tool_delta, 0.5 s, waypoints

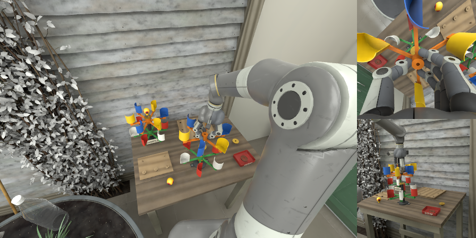R 138 564 501, -8 100 0, -92 -7 39, 25, tips 0 -22 176, 30 12 176, 0 27 180, -30 14 176. Base. Camera 841, 0 68 74, 100 0 0

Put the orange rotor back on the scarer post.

R499498523500500500485t500509497i500500500m500483494r500500500
